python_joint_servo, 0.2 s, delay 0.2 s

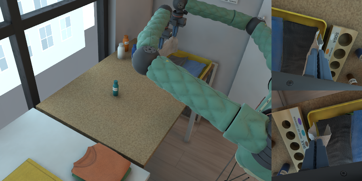R joints 90 67 -78 97 91 -101 -60, 768 -516 946, 0 0 -100, -100 -1 0, 2. L joints 100 -3 -91 73 100 -91 -14, 768 -307 946, 0 0 -100, 100 0 0, 2. Torso joints 502. Base. Camera 225 941 1661, 38 -69 -62, -85 -52 6
right.servo_j([1.574, 1.167, -1.364, 1.696, 1.588, -1.771, -1.050])
right.gripper.move(0.002)
left.servo_j([1.745, -0.058, -1.588, 1.266, 1.740, -1.590, -0.242])
left.gripper.move(0.002)
torso.move(0.502)
base.move(0.000, 0.000, 0.000)

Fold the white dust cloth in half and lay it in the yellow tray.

right.servo_j([1.572, 1.165, -1.363, 1.696, 1.584, -1.766, -1.044])
right.gripper.move(0.000)
left.servo_j([1.743, -0.059, -1.588, 1.263, 1.738, -1.590, -0.246])
left.gripper.move(0.000)
